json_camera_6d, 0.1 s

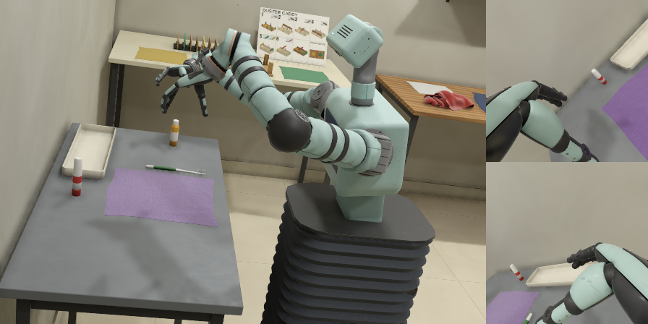R -236 -266 2103, -1 70 -72, -99 -12 -10, 81, tips 13 -10 103, 18 89 104, 3 90 105. L -142 -127 1534, -16 91 38, 98 11 13, 81, tips 13 10 103, 18 -89 104, 3 -90 105. Base. Camera 811, 16 -91 -38
{"right": {"position": [-0.236, -0.266, 2.103], "rotation": [0.157, -0.708, -0.689, -0.988, -0.118, -0.103], "gripper": 0.081, "thumb": [0.013, -0.010, 0.103], "index": [0.018, 0.089, 0.104], "middle": [0.003, 0.090, 0.105]}, "left": {"position": [-0.142, -0.127, 1.534], "rotation": [-0.079, -0.399, 0.914, 0.984, 0.114, 0.135], "gripper": 0.081, "thumb": [0.013, 0.010, 0.103], "index": [0.018, -0.089, 0.104], "middle": [0.003, -0.090, 0.105]}, "base": [0.000, 0.000, 0.000]}

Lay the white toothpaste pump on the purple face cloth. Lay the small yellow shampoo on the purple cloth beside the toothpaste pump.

{"right": {"position": [-0.224, -0.263, 2.128], "rotation": [0.173, -0.667, -0.724, -0.985, -0.115, -0.130], "gripper": 0.081, "thumb": [0.013, -0.010, 0.103], "index": [0.018, 0.089, 0.104], "middle": [0.003, 0.090, 0.105]}, "left": {"position": [-0.142, -0.127, 1.534], "rotation": [-0.079, -0.399, 0.914, 0.984, 0.115, 0.135], "gripper": 0.081, "thumb": [0.013, 0.010, 0.103], "index": [0.018, -0.089, 0.104], "middle": [0.003, -0.090, 0.105]}, "base": [0.000, 0.000, 0.000]}
